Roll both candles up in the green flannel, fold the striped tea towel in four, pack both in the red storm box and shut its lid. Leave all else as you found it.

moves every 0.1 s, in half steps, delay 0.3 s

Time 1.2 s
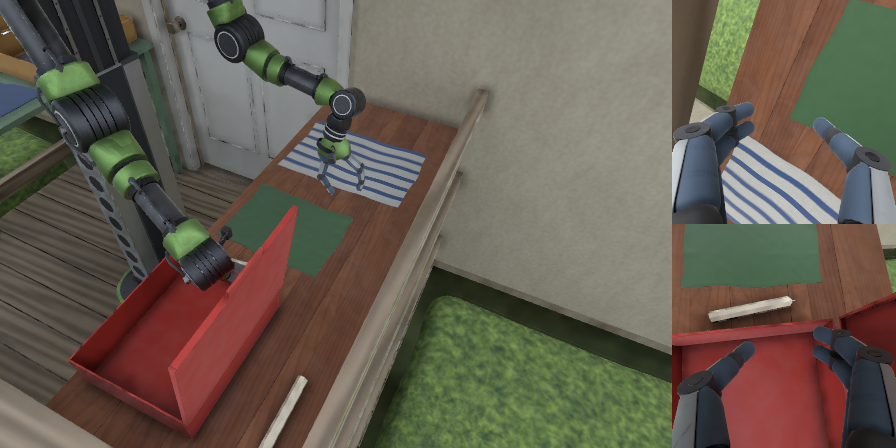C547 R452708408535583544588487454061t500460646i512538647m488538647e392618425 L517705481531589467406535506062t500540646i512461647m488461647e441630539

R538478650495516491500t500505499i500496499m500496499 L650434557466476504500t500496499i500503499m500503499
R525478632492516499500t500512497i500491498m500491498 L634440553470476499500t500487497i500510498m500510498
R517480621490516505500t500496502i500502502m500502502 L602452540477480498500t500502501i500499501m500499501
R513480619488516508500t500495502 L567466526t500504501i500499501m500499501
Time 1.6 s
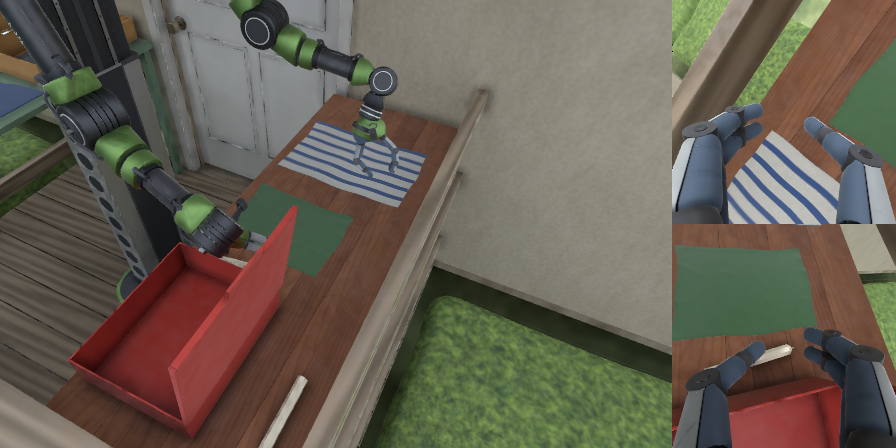C547 R462705433548576543582478447033t500475644i512526645m488526645e381631445 L545694490534581453406529484036t500526644i512473646m488473646e463618543

R511478620487516512500 L537480515492492499500
R509476620486514514500i500502500m500502500
R511474631485516516500
R510470650484520519500
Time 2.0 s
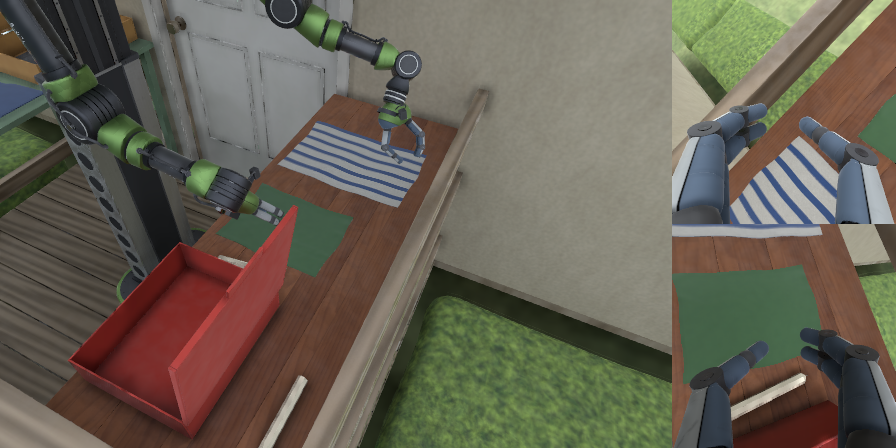C547 R465702453548581533578477442038t500472645i512527647m488527647e373636456 L559688495539576448408528473038t500528645i512473646m488473646e475607546

R510464670482524523500
R509462680480526524500
R509460680480526522500
R507462673480526522500
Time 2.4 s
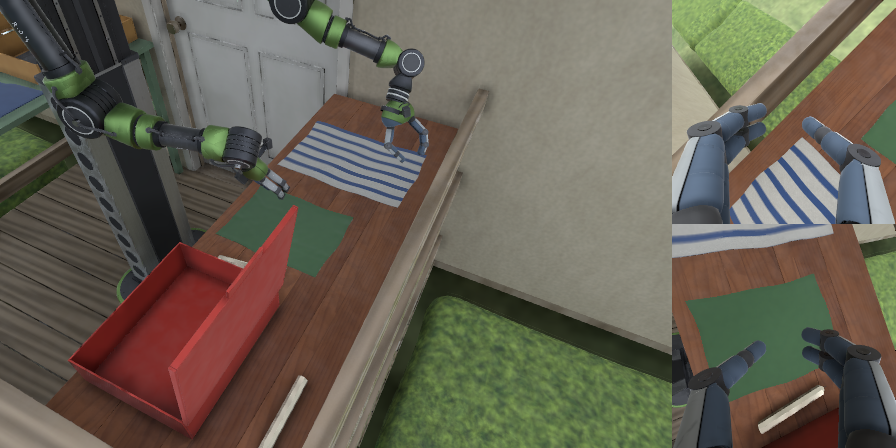C547 R467699472543587522575479437039t500471646i512528646m488528646e371637461 L560687496539576447408528472039t500529645i512473646m488473646e476606546

R507462668483526521500
R506462664483528521500
R506466644486524518500
R502472615489520513500
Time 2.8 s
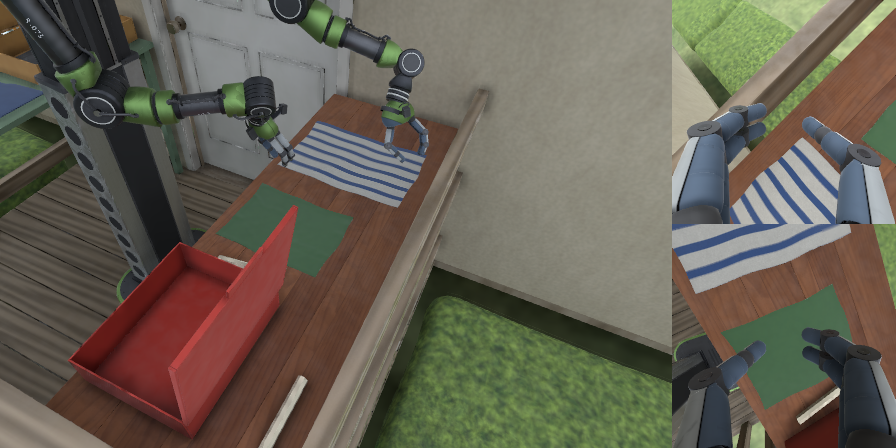C547 R469692503532595504567480428040t500471646i512528646m488528646e377635472 L560687496539576447408528472039t500529645i512473646m488473646e476606546

R498480577493512508500
R497488540
hold
hold
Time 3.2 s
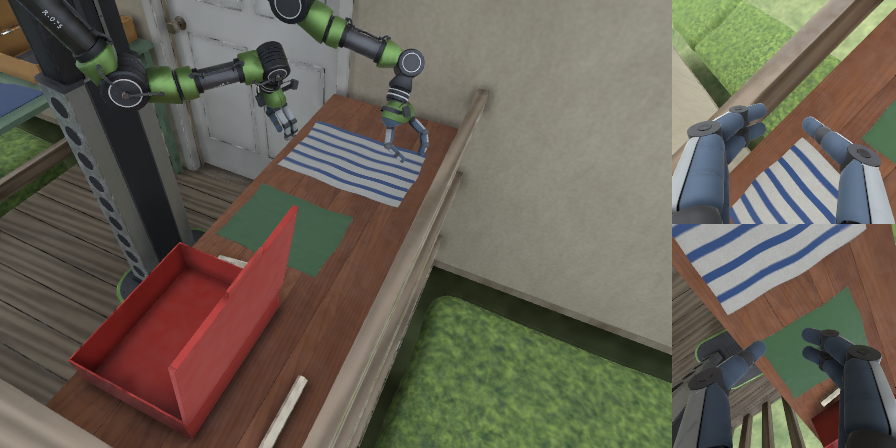C547 R469688522524597494560480422040t500471646i512528646m488528646e385631480 L560687496539576447408528472039t500529645i512473646m488473646e476606546

hold
hold
hold
hold
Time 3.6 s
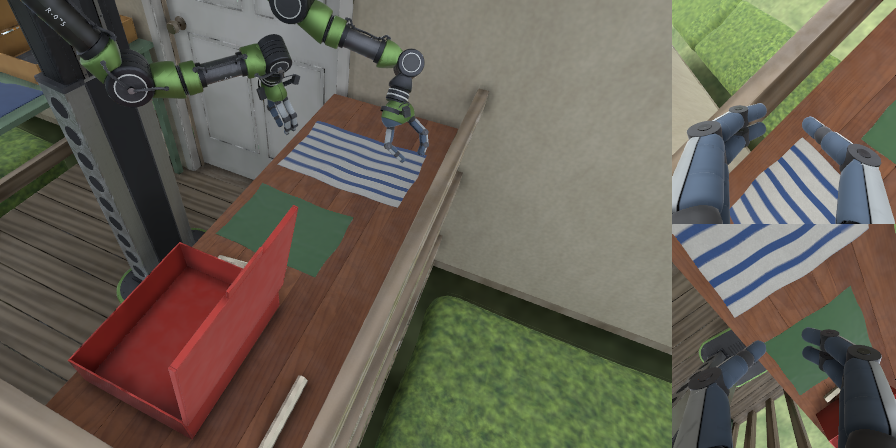C547 R469687525523597492559480422040t500471646i512528646m488528646e387630482 L560687496539576447408528472039t500529645i512473646m488473646e476606546

hold
L494496500
R496498499
L494496500
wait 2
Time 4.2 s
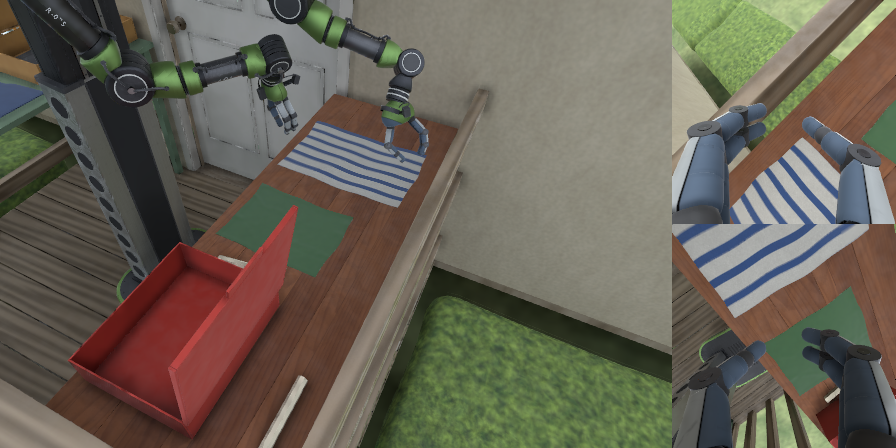C547 R469687525523597492559480422040t500471646i512528646m488528646e387630482 L560687496539576447408528472039t500529645i512473646m488473646e476606546

R496500499
hold
B500500499
B501502494
B502504485
B503506475
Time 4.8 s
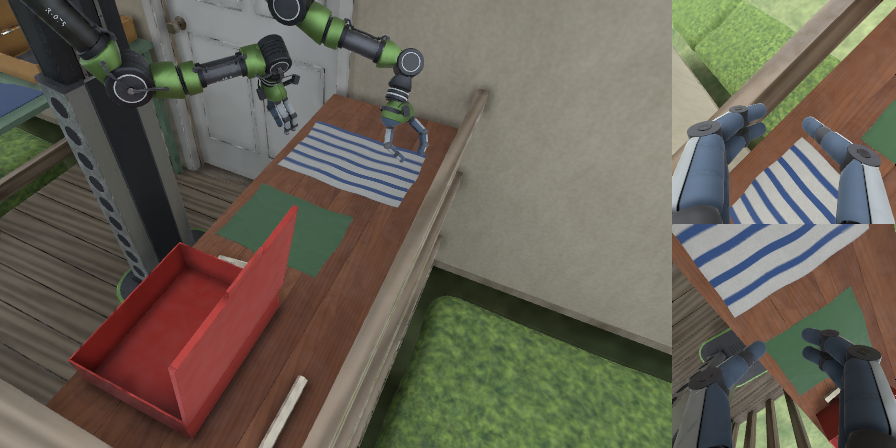C547 R469687525523597492559480422040t500471646i512528646m488528646e387630482 L559687496539576447408528472039t500529645i512473646m488473646e475607546

B504509465
B505512456
B506513448
B507515441
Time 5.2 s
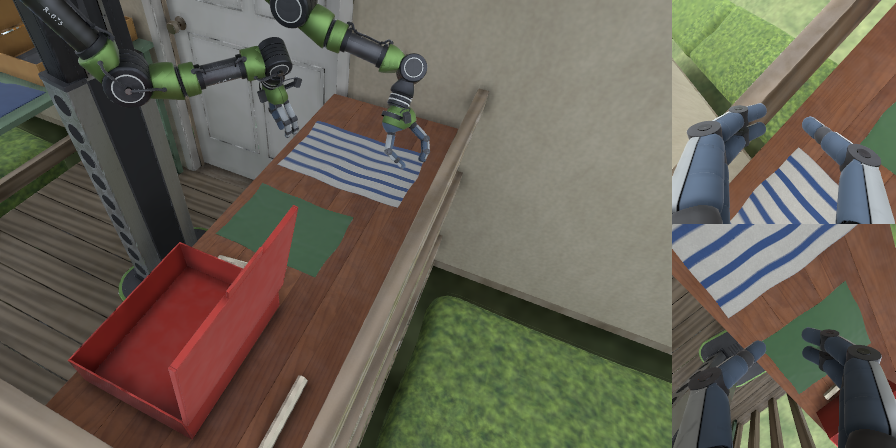C547 R471687518523597491553480418040t500471646i512528646m488528646e386630482 L559687483535576445406528479039t500529645i512473646m488473646e479607539

B507517435
B508518429
B509518425
B510519423
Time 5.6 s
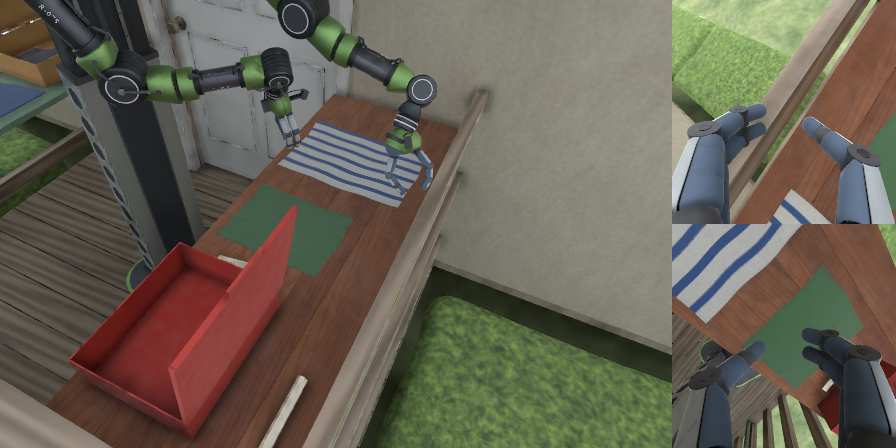C547 R474687505521597487540480411040t500471646i512528646m488528646e385630482 L556687457526576440404528493039t500529645i512473646m488473646e484607527

B510520421
B509520421
B509519423
R497498503 B509519425
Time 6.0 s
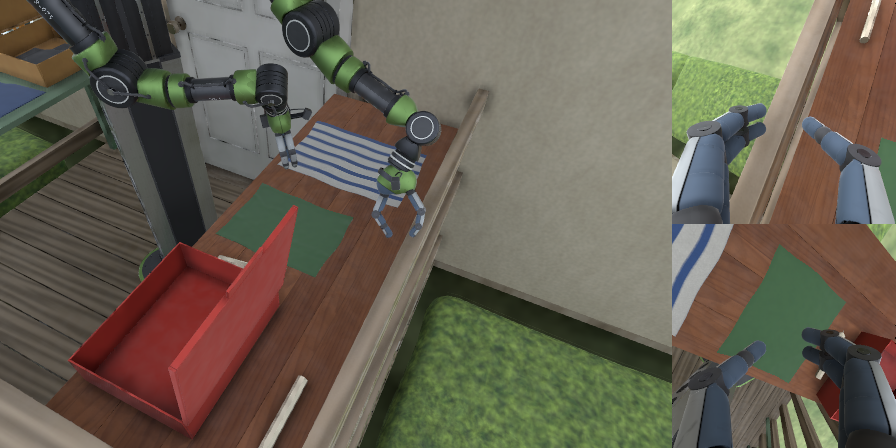C547 R475687481517597482515480403040t500471646i512528646m488528646e382630482 L541687413510576435406528518039t500529645i512473646m488473646e490607496

B509518429
B508517434
B507515440
B506513447
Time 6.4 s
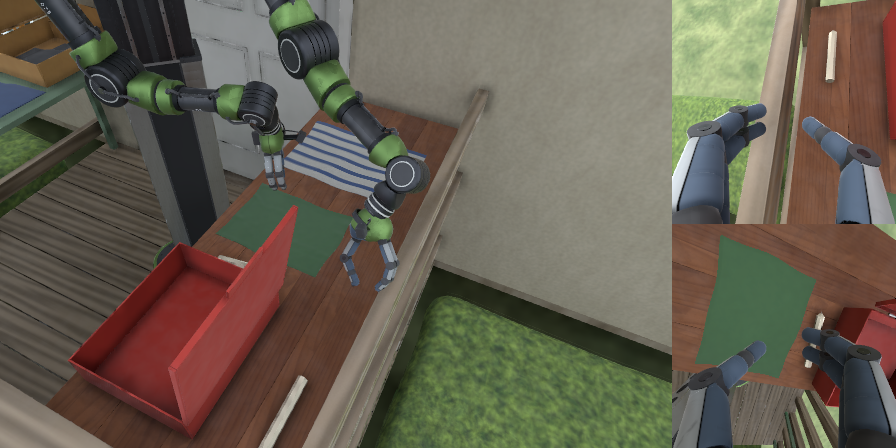C547 R470687463513597479495480402040t500471646i512528646m488528646e380630482 L521687382496576435411528537039t500529645i512473646m488473646e489607478

B505511456
B504509465
B503507474
B501504484
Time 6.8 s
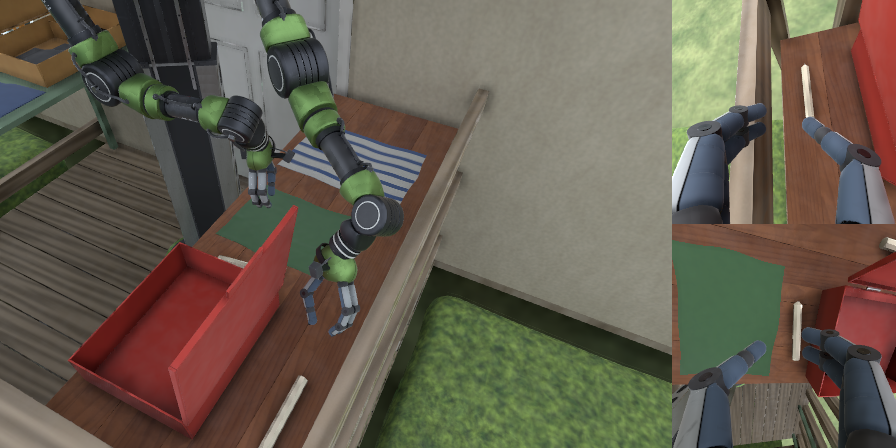C547 R463687446509597477476480405040t500471646i512528646m488528646e378630483 L498687358484576437420528553039t500529645i512473646m488473646e484607455

B500502493
hold
hold
hold
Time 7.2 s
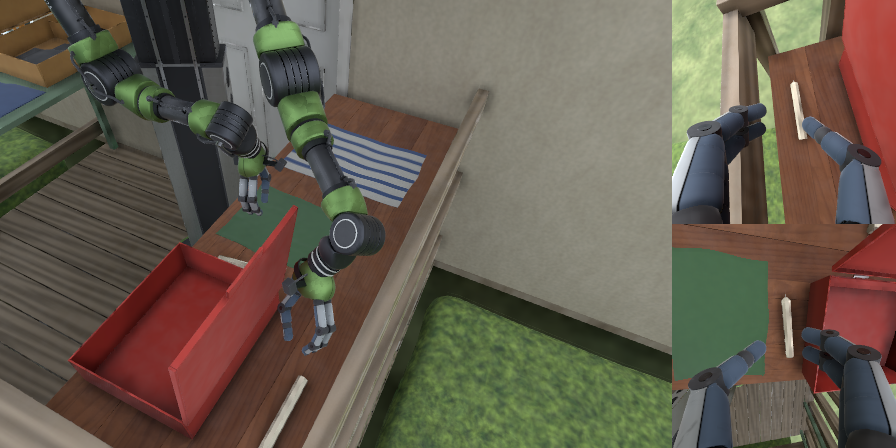C547 R461687442507597477471480406040t500471646i512528646m488528646e378630484 L490687352480576438423528558039t500529645i512473646m488473646e481607450

hold
hold
R499506502e500506500 L499504504e501506498
R499518504e500518500 L499516504e501518498
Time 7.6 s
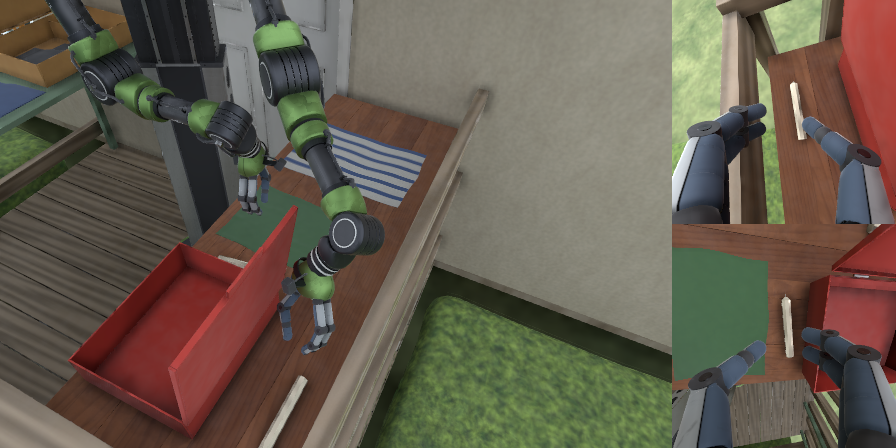C547 R461687442507597477471480406040t500471646i512528646m488528646e378630484 L490687352480576438423528558039t500529645i512473646m488473646e482607449

R497532503e500534500 L497532503e501534498
R497548501e500546500 L497548501e501542496
R497562501e500554500 L497562501e504540489
R497566501e500556500 L497564501e504542489
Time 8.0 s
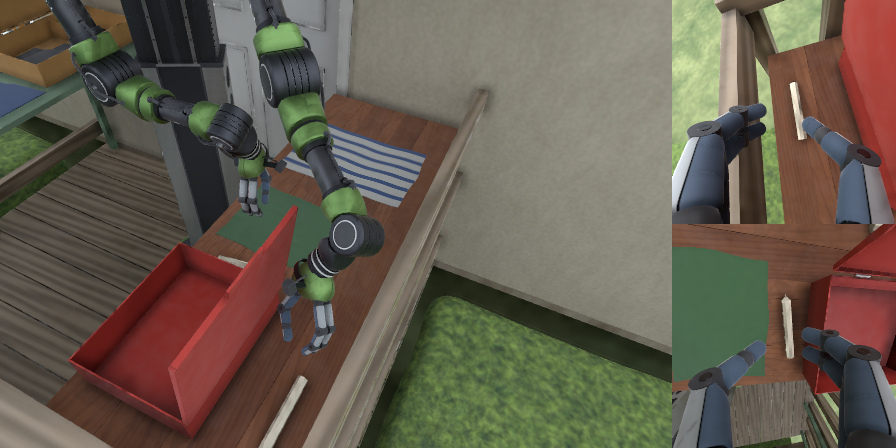C547 R461690442507597477471480406040t500471646i512528646m488528646e378632484 L491689352480576438423528558039t500529645i512473646m488473646e482609449

R497562501e500556500 L497560501e503546493
R497556501e500556500 L499554502e501552496
R499554504e500556500 L499554504e501554498
R499554504e500556500 L499554504e501554498
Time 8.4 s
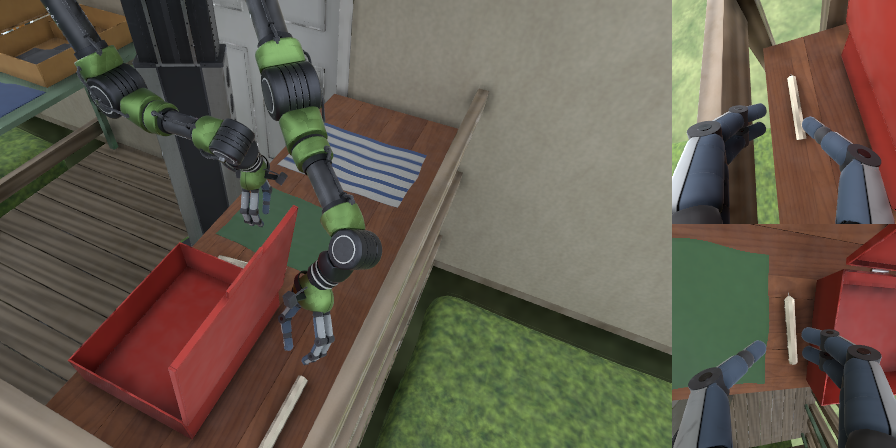C547 R461698442507597477471480406040t500471646i512528646m488528646e378639484 L490698352480576437423528558039t500529645i512473646m488473646e482614448

R499554502e500556500 L497554503e501554498
R497554501e501556498 L497552501e501554498
R497556501e501556498 L497554501e501554498
R497556501e500556500 L497554501e501556498
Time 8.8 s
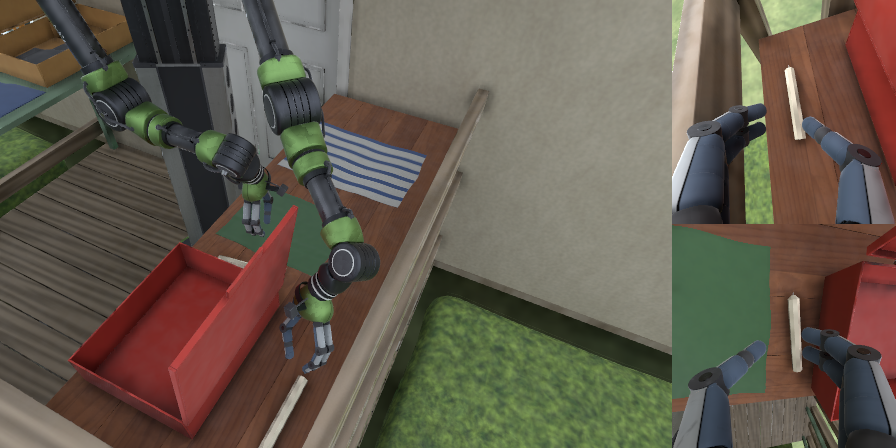C547 R461709442507597477471480406040t500471646i512528646m488528646e378650484 L490709352480576438423528558039t500529645i512473646m488473646e482625448

R497556501e500556500 L497554503e500556500
R499554502e500556500 L497552501e500556500
R499550502e500556500 L499548504e499562504
R499540502e500554500 L499540502e496568509
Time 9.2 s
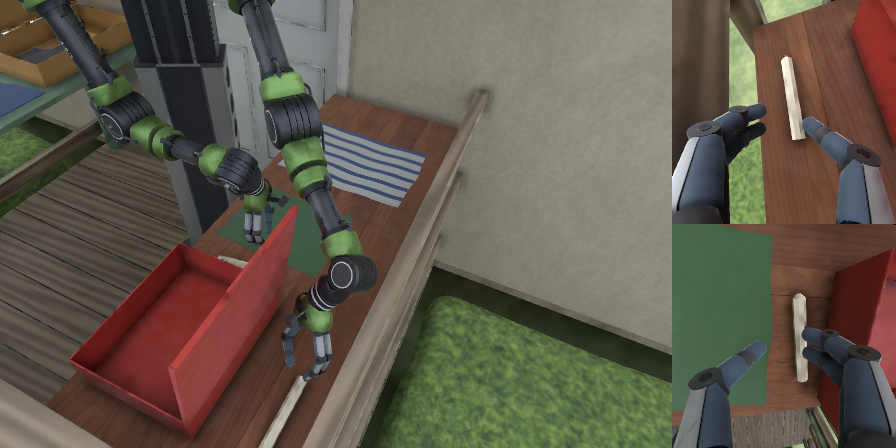C547 R461718442507597477471480406040t500471646i512528646m488528646e378659484 L490718352480576437423528558039t500529645i512473646m488473646e482634448

R497524501 L499526504e496550509
R497512501
hold
L497500503
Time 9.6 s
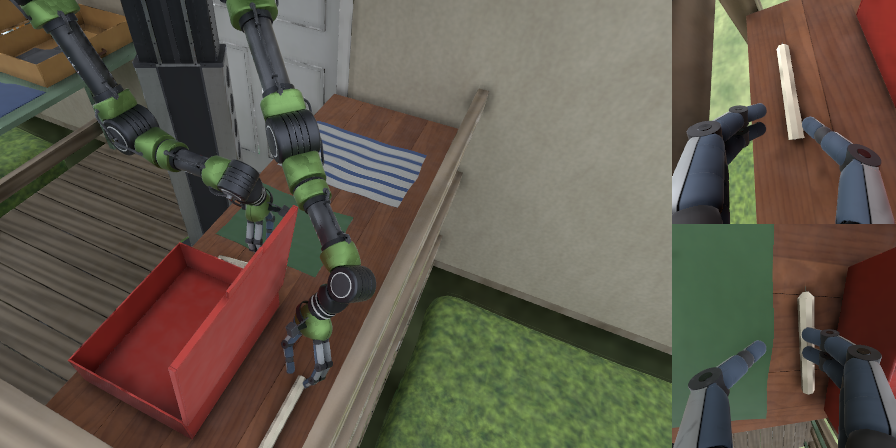C547 R461725442507597477471480406040t500471646i512528646m488528646e378666484 L490725352480576438423528558039t500529645i512473646m488473646e482642449

hold
hold
hold
R494506498498498495500 L497502501500496500500
R492510493497496492500 L495506502500492500500
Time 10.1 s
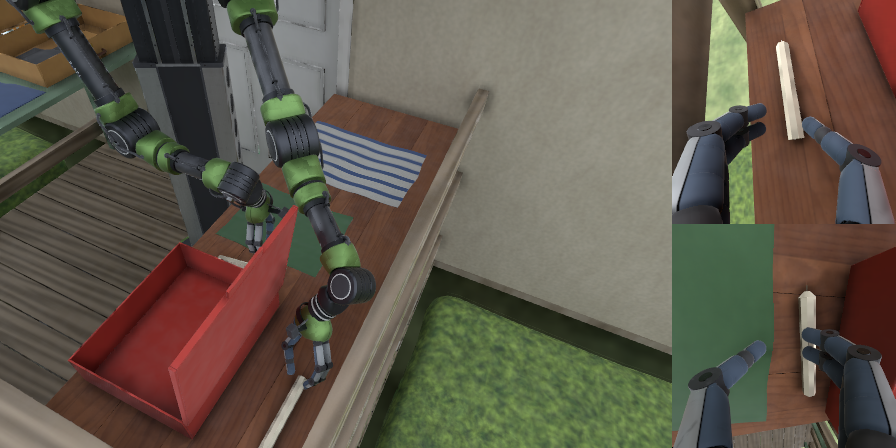C547 R461725442507597477471480406040t500471646i512528646m488528646e378668484 L490725352480576438423528558039t500529645i512473646m488473646e482645449

R487514484495494491500 L493512502500488500500
R485514477492494493500 L491514501500486500500
R483514472488496493500 L492518499498482499500
R484510470483498493500 L492520499500480500500
R484510470480500496500 L492522499500478500500
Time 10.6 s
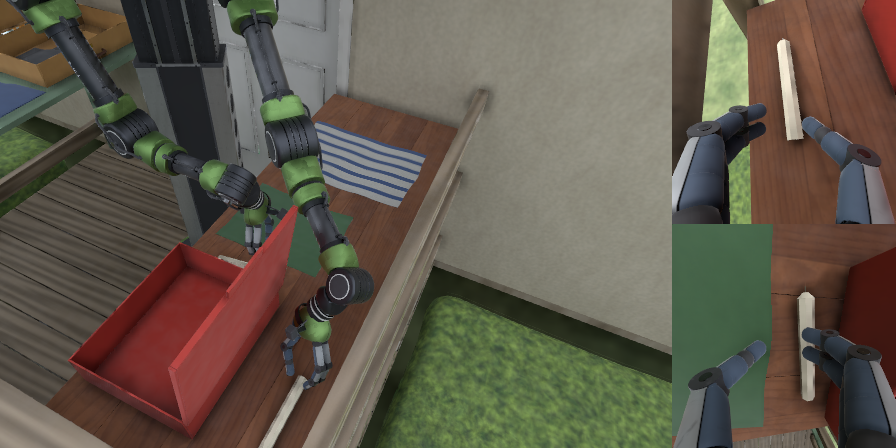C547 R460727440511596475473479406040t500471646i512528646m488528646e375669484 L490727352483576437421528554039t500529645i512473646m488473646e480647451

R485512473480504501500 L492522499500478500500
R483518478488504504500 L490524498499478497500
R482522484497506507500 L490522498499478497500
R480526490507504509500 L493520497498478499500
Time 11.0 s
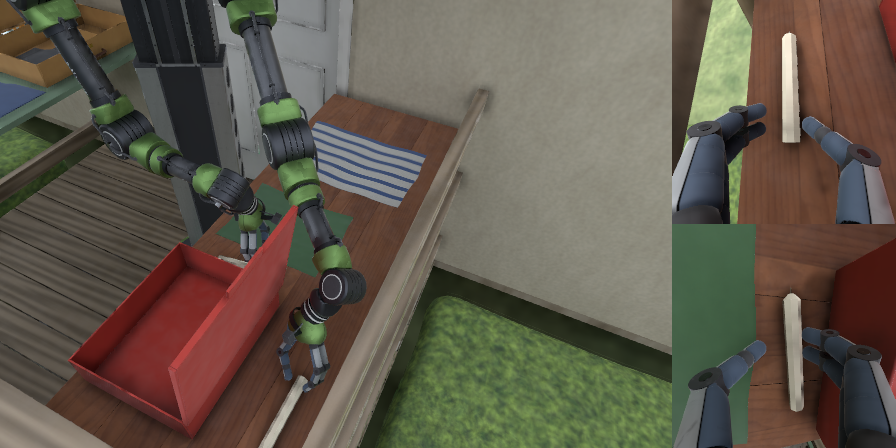C547 R458729436514594468473473408040t500471646i512528646m488528646e373670485 L489730351489576436416528547039t500529645i512473646m488473646e478650453

R483528495516504508500 L492520499500480500500
R485528500521504506500 L494516500500482500500
R486526503523502502500t500505500i500496500m500496500 L494514500500486500500t500497500i500504500m500504500
R492518503517502500500i500495500m500495500 L496510500t500496500i500505500m500505500
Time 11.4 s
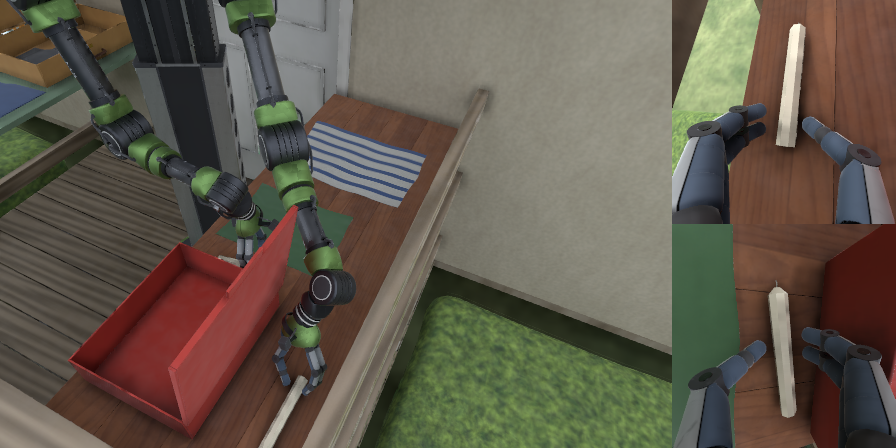C547 R455733432510593466472470409040t500471646i512528646m488528646e373670484 L488734351498576435411528535039t500529645i512473646m488473646e475653455

Rt500505500i500492500m500492500 L497508501t500492500i500508500m500508500
R497506501t500506500i500495500m500495500 Lt500491500i500505500m500505500
R497504501t500509500i500492500m500492500 L499504504i500508500m500508500
R497506501t500504500i500498500m500498500 L499504502t500495500i500504500m500504500
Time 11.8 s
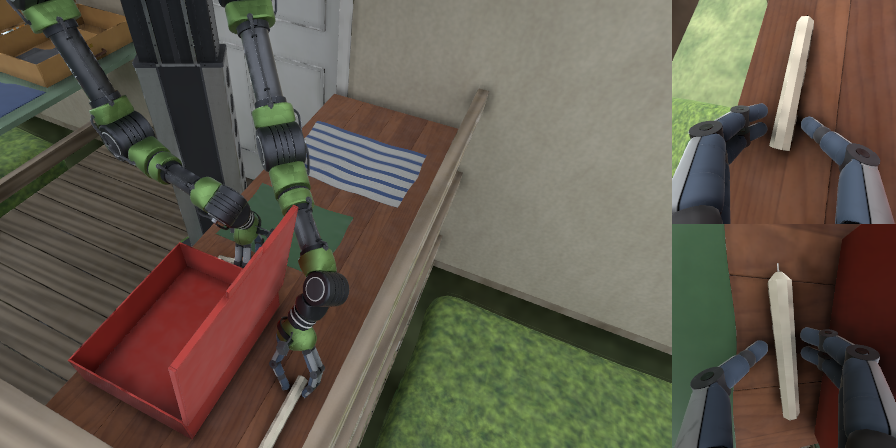C547 R453737433508597476471479407032t500475646i512524646m488524646e375668481 L488736350503576435408528528033t500526645i512476646m488476646e474654456

Rt500503498i500497499m500497499 L499504502t500498499i500503499m500503499
Rt500507496i500494497m500494497 Lt500493497i500505498m500507497
Rt500512494i500489496m500489496 L499504502t500488495i500508497m500512496
Ri500490497m500490497 Lm500512496
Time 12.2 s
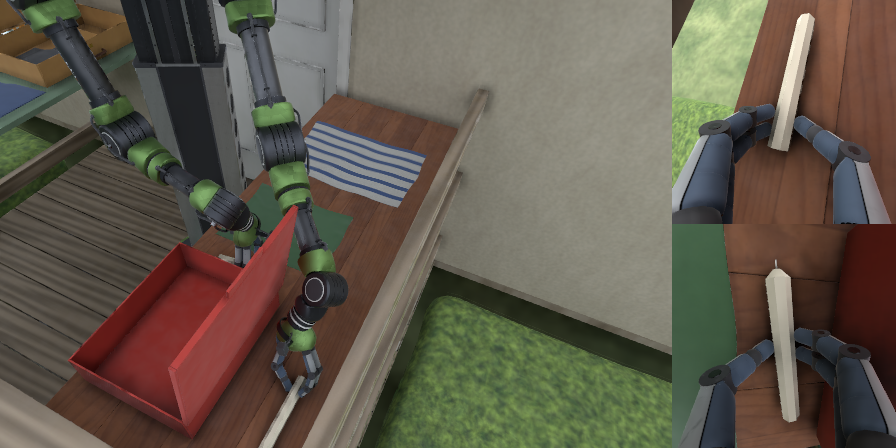C547 R453737433508597477471480407022t500481646i512519647m488520647e375668481 L488737350503576435408528528021t500519645i512483646m488480647e474654455

Rt500512496i500490497 Lt500489496i500508498m500513496
Lm500513496
Rm500490497 Lt500489496
hold
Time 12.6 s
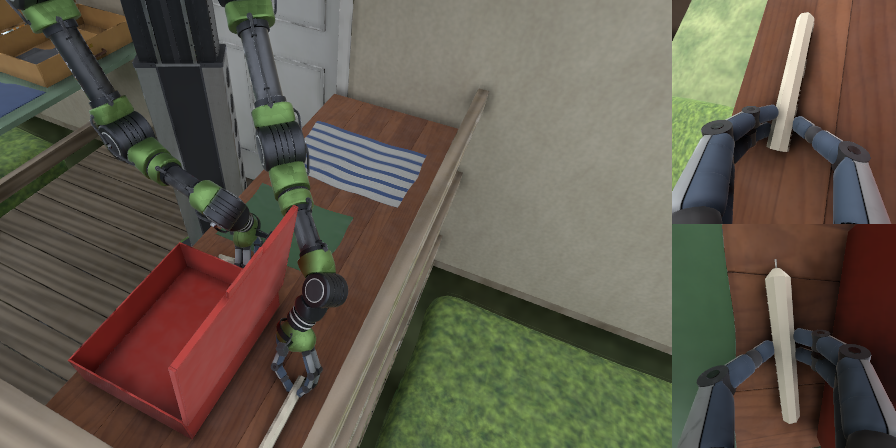C547 R453737433508597477471480407019t500482644i512518646m488518646e375668481 L488737350503576435408528528017t500517644i512486645m488481646e474653455

hold
R498492510503490497500 L502494507499508497500
R495480519507480494500 L504486512497516497500
R493466529509466488500 L505476519493524495500
R491454535509454482500 L508468524491530494500t500493498i500503498m500509497
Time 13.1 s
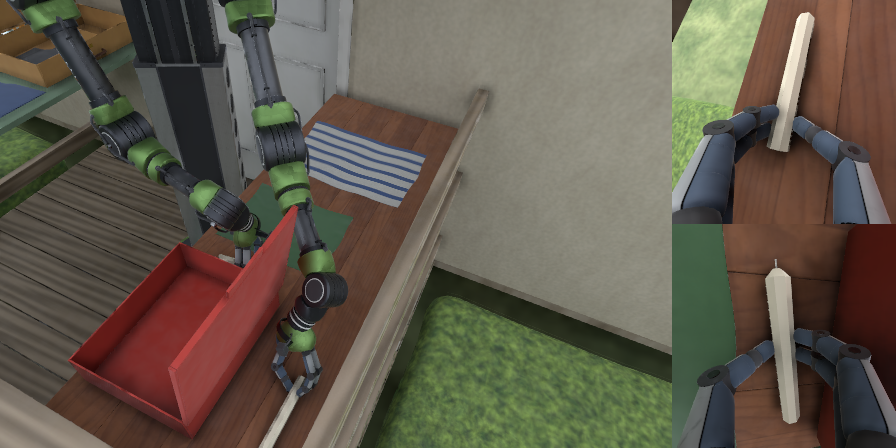C547 R453737433508597477471480406019t500482644i512518646m488518646e375668481 L488737350503576435408528528017t500517644i512486645m488481646e474654455

R491450535508444475500 L511458532488538491500
R490452531502438468500 L518452537488546487500
R492458525496436462500 L521448545487554480500t500492498i500503499m500510497
R494462521492436456500 L526446549485558473500t500490497i500504499m500511497
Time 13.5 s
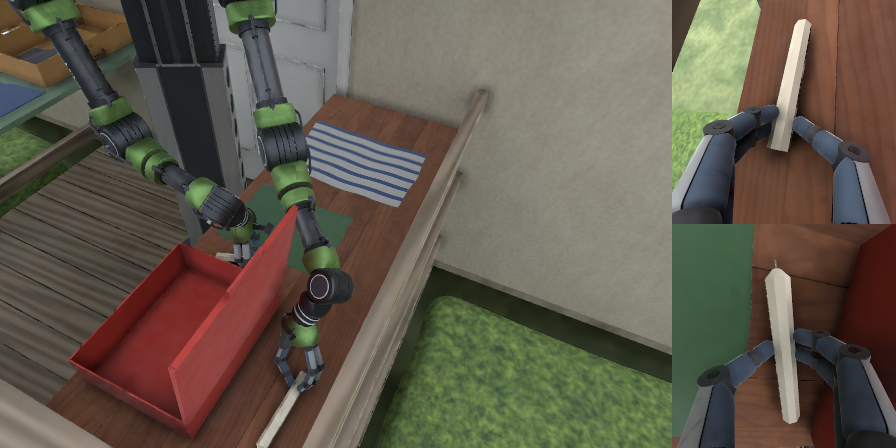C547 R452732437518597484488486402019t500482644i512518646m488518646e371670482 L489734353496573432413532539017t500518644i512486645m488481646e475657460

R495466517489438453500 L531444557485562466500t500489496i500505499m500512496
R497468514487440450500 L536442561484566459500t500488496m500513496
R497472514486442449500 L541444566484568453500i500504499m500514496
R495474513484442448500 L543446566486566449500m500515495
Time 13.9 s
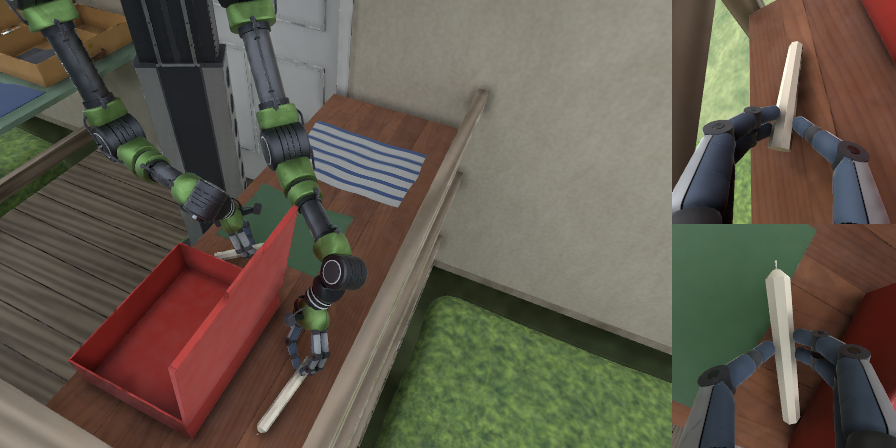C547 R452726441543590493520483403019t500482644i512518646m488518646e365673485 L492726360484569430433545559015t500517644i512488644m488482646e476661466

R492474514481442450500 L545448567486566447500i500504499
R490472515478442453500 L542448568487564445500
R485470516473442455500 L539450569489564446500
R482470514470440456500 L537450570490564444500
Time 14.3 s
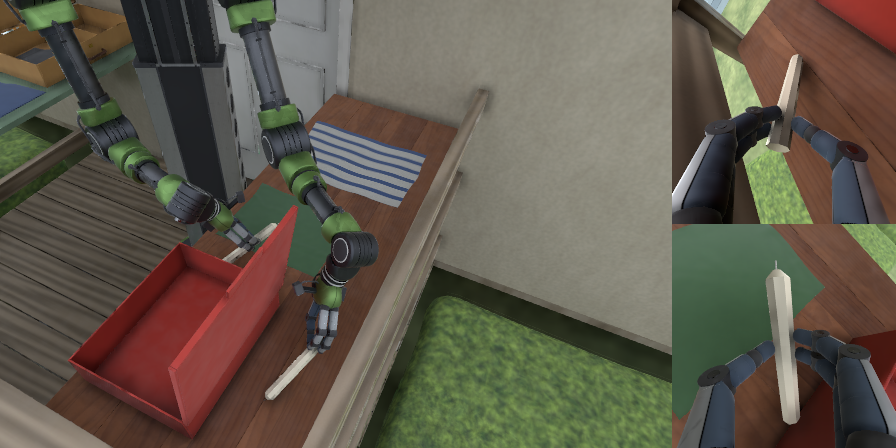C547 R452721443567574504542467416019t500482644i512518646m488518646e361674487 L498717370476568431472563572014t500516644i512489645m488482647e475665472

R475470514467440459500 L531454574493566446500
R471472512463438464500 L523458578497566447500
R466472510459438469500 L514464579502564456500
R463472507457440472500 L503472579509562465500
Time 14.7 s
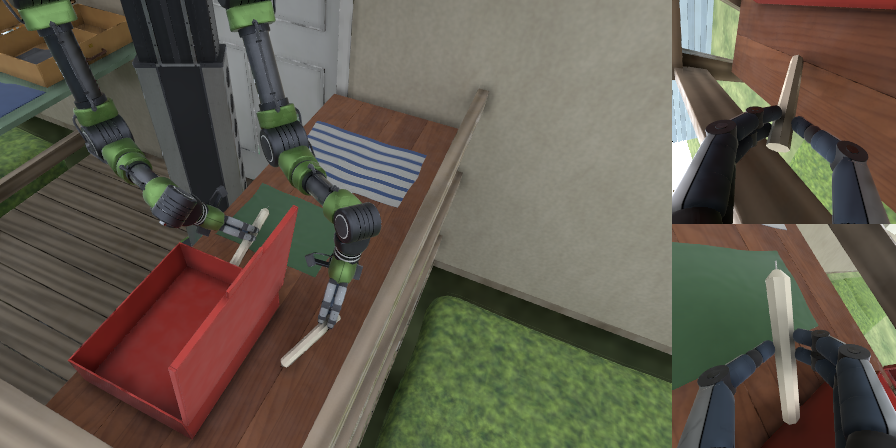C547 R450716446580557519555444438019t500482644i512518646m488518646e357675488 L505709381473572436518569570014t500516644i512489645m488482647e473669479

R457472505453440477500 L492478585516564470500
R452474502451440483500 L482484594523568475500
R446476500446440489500 L472492603528572477500
R441478498446440494500 L466500607534574479500
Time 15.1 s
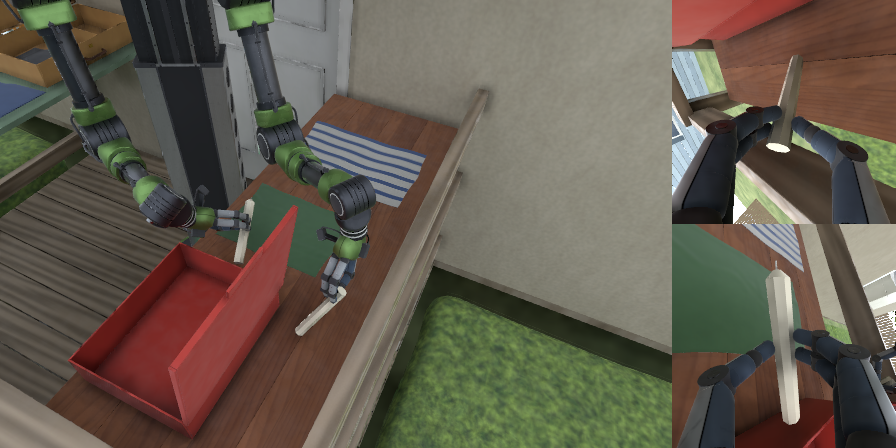C547 R445711447580549535558423473019t500482644i512518646m488518646e355676489 L507704394471580447557559557014t500516644i512489645m488482647e470671485

R438478495446440500500 L460510611539574479500
R432482493447440505500 L456518612540574479500
R428486491449440510500 L449526613544572481500
R425488490451440515500t500511497i500489497m500489496 L443536613549568480500
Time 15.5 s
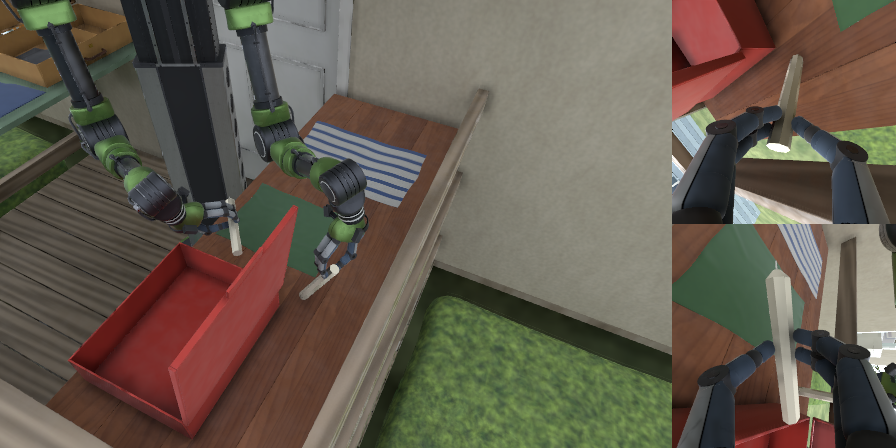C547 R437708447570555545555418515019t500482644i512518646m488518646e353676491 L503703410466590474583542537014t500516644i512489645m488482647e466674490

R427490488454442518500 L439544611552566482500
R430492487458446520500 L435552605557562482500
R426496486459444522500 L437556595556556483500
R420498484457442526500 L437558585555552485500
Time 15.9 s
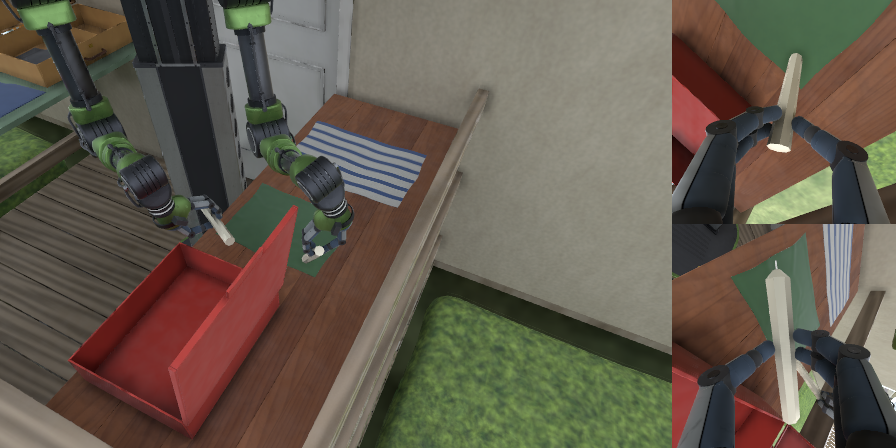C547 R425706445551572547547431555019t500482644i512518646m488518646e352677493 L495708429473596509596526510014t500517644i512489645m488482647e459676498

R415498481458440531500 L436562576551548490500
R411498480457438533500 L434566569545544494500
R410500477458436535500 L440562558535536499500
R410498477459438538500 L451552543525528501500
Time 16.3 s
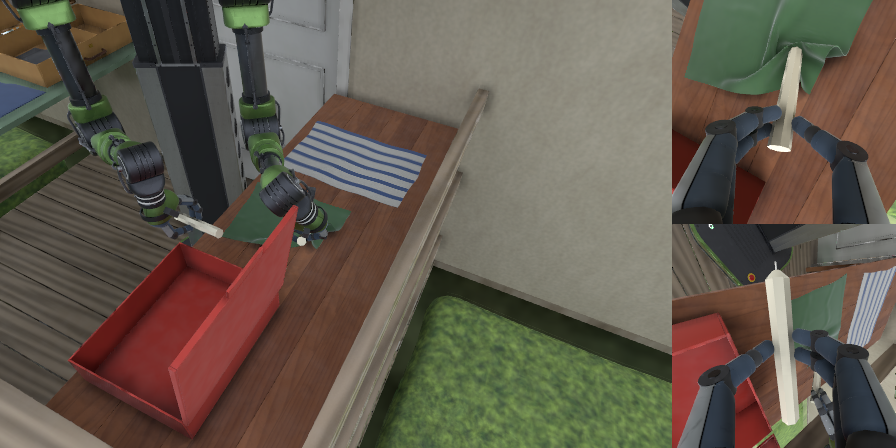C547 R414706443531585542535449578019t500481645i512517646m488517646e351677495 L486716443488591541598518489014t500517644i512489645m488482647e454678504

R420498479465446534500 L468534526514518501500
R436498483474456528500 L484518513
R459498488484472519500 L493508506m500516494
L497502503499500502500
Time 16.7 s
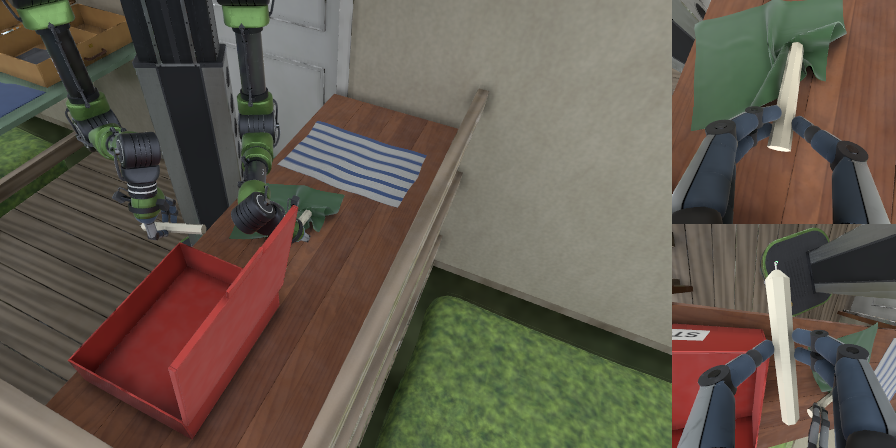C547 R397706438498597523508477597019t500481645i512517646m488517646e345678502 L476726453502578562593521470014t500517644i512489645m488482647e452678510

hold
hold
hold
hold
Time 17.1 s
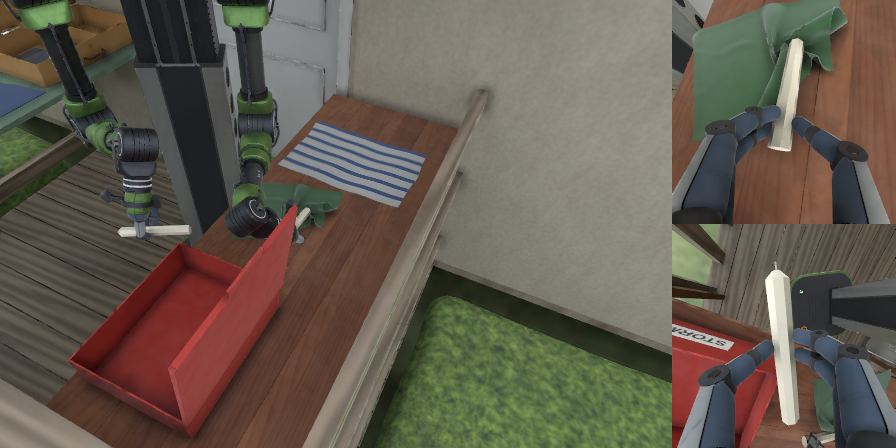C547 R391706436486598513495486599019t500481645i512517646m488517646e343678505 L475728454504577564592522468014t500517644i512488645m488482647e452678511

hold
R501500503 L502502501
R501502503
L502502501
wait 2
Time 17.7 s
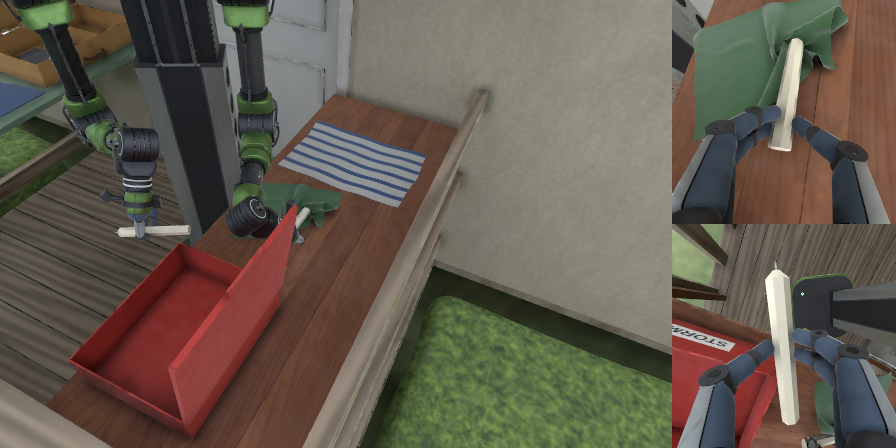C547 R390706436485598513495486599019t500481645i512517646m488517646e342678505 L475728454503577563592522469014t500517644i512488645m488482647e452678511

L499484497498504499500t500486495i500507498m500518493
L498466493498508499500t500483493i500509497m500520492
L498446488500514500500t500482492m500521491
L503432486500516500500i500510496
